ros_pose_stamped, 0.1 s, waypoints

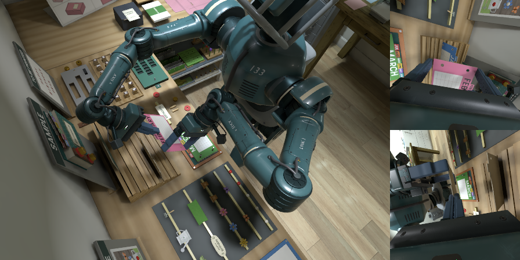R 453 9 232, -69 36 -63, 67 -1 -74, 0. L 413 81 207, 67 0 -74, 74 -1 67, 103. Base. Camera 609 367 936, -33 -37 -87, -83 55 9
right_pose: {position: {x: 0.4527, y: 0.0088, z: 0.2325}, orientation: {x: -0.691, y: -0.581, z: 0.164, w: 0.397}}
right_gripper: {position: 0.0002}
left_pose: {position: {x: 0.4128, y: 0.0807, z: 0.2074}, orientation: {x: 0.663, y: 0.656, z: 0.255, w: 0.255}}
left_gripper: {position: 0.1035}
base: {forward: 0.0000, left: 0.0000, turn_left: 0.000}

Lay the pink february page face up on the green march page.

right_pose: {position: {x: 0.4532, y: 0.0086, z: 0.2333}, orientation: {x: -0.690, y: -0.585, z: 0.162, w: 0.394}}
right_gripper: {position: 0.0000}
left_pose: {position: {x: 0.4127, y: 0.0808, z: 0.2075}, orientation: {x: 0.664, y: 0.658, z: 0.250, w: 0.251}}
left_gripper: {position: 0.0956}
base: {forward: -0.0004, left: -0.0002, turn_left: 0.000}
